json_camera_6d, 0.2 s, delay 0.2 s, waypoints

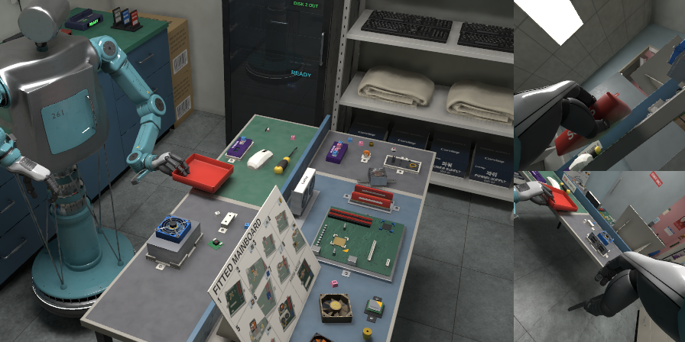R -632 74 1571, -1 81 58, 98 12 -15, 42, tips 15 18 124, 21 75 125, 4 75 125. L -258 11 1887, 83 54 -14, -32 67 67, 0, tips 15 -36 123, 21 -52 125, 4 -51 124. Base. Camera 1987, 1 -82 -58
{"right": {"position": [-0.632, 0.074, 1.571], "rotation": [0.191, -0.570, 0.799, 0.982, 0.117, -0.150], "gripper": 0.042, "thumb": [0.015, 0.018, 0.124], "index": [0.021, 0.075, 0.125], "middle": [0.004, 0.075, 0.125]}, "left": {"position": [-0.258, 0.011, 1.887], "rotation": [-0.452, 0.516, -0.728, -0.318, 0.669, 0.672], "gripper": 0.000, "thumb": [0.015, -0.036, 0.123], "index": [0.021, -0.052, 0.125], "middle": [0.004, -0.051, 0.124]}, "base": [0.000, 0.000, 0.000]}

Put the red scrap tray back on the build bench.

{"right": {"position": [-0.632, 0.074, 1.571], "rotation": [0.192, -0.567, 0.801, 0.981, 0.113, -0.155], "gripper": 0.043, "thumb": [0.015, 0.018, 0.124], "index": [0.021, 0.075, 0.125], "middle": [0.003, 0.075, 0.125]}, "left": {"position": [-0.258, 0.039, 1.909], "rotation": [-0.436, 0.517, -0.737, -0.307, 0.684, 0.662], "gripper": 0.000, "thumb": [0.017, -0.058, 0.114], "index": [0.020, -0.043, 0.121], "middle": [0.005, -0.043, 0.120]}, "base": [0.000, 0.000, 0.000]}
